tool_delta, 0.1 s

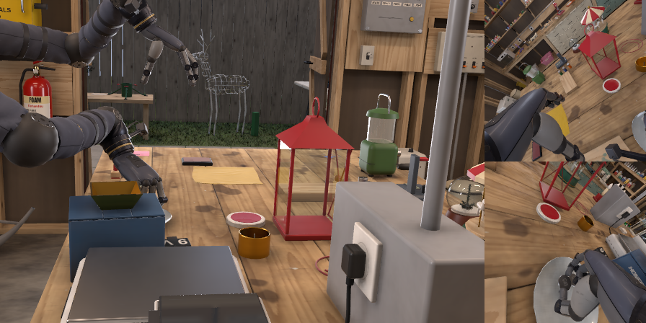R -202 404 1174, 0 100 0, 86 0 -52, 14, tips 17 26 107, 18 66 107, 6 44 68, -10 40 60, -21 40 54. L -174 118 1333, 0 100 0, -99 0 -16, 96, tips 15 12 123, 21 -106 124, 4 -106 125, -13 -107 122, -28 -104 102. Camera 1224, 1 23 97, 100 -5 0

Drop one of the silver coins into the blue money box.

R483510463500500490486t500502499i501496499m500500498r500501499l500500499 L500500500
